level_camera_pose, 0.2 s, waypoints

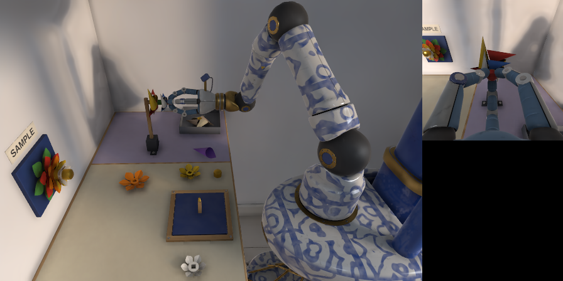R -132 460 846, -100 0 -2, -2 50 87, 12, tips 0 -15 146, 11 6 146, -13 6 145. Base. Camera 660, 0 59 80, 100 0 0
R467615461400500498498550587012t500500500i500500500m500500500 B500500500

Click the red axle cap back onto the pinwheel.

R464615461400500498498550587000t501518491i478488485m520489487
